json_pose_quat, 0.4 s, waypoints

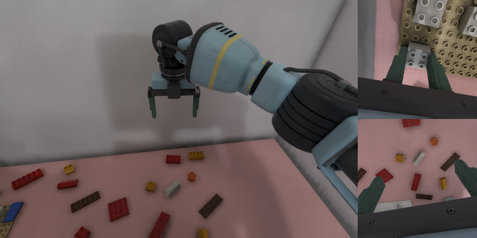R 593 -4 313, 0 0 -100, 0 -100 0, 110. L 379 654 30, 0 -1 -100, 12 -99 1, 31. Base. Camera 174 -3 633, 77 -3 -63, -3 -100 0
{"right": {"position": [0.593, -0.004, 0.313], "rotation": [0.000, 1.000, 0.000, -0.002], "gripper": 0.110}, "left": {"position": [0.379, 0.654, 0.030], "rotation": [0.003, 0.998, 0.061, 0.002], "gripper": 0.031}, "base": [0.000, 0.000, 0.000]}

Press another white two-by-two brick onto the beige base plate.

{"left": {"position": [0.379, 0.652, 0.029], "gripper": 0.000}}
